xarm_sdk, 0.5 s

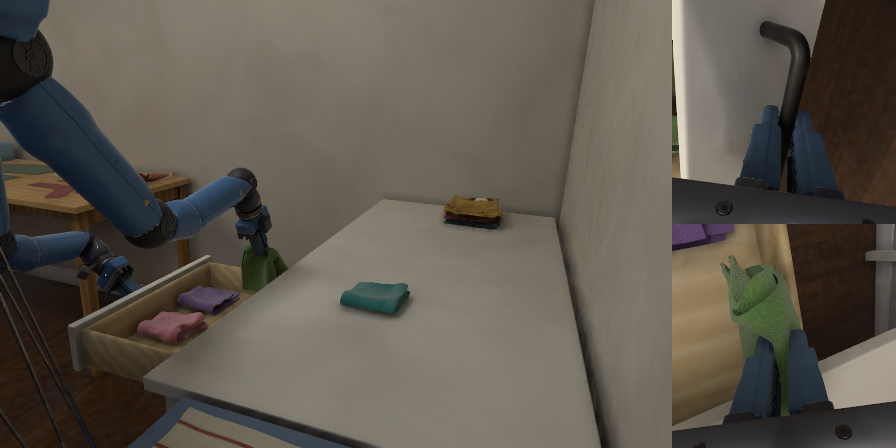R 656 62 849, 37 18 -91, 82 40 41, 12. L 377 243 714, 35 -70 -62, -28 56 -78, 12. Base. Camera -40 -989 1287, 65 70 -28, 74 -68 2
right.set_servo_cartesian([655.7, 61.7, 848.9, 155.7, -0.1, 116.1])
right.set_gripper_position(112)
left.set_servo_cartesian([376.9, 243.2, 713.6, -128.3, 0.0, -153.6])
left.set_gripper_position(107)
base.move(0.0, 0.0, 0.0)

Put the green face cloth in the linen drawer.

right.set_servo_cartesian([642.7, 56.1, 809.8, 156.1, -0.4, 116.6])
right.set_gripper_position(61)
left.set_servo_cartesian([374.3, 244.1, 710.4, -128.9, 0.4, -154.4])
left.set_gripper_position(0)
base.move(-0.1, 0.1, 0.0)
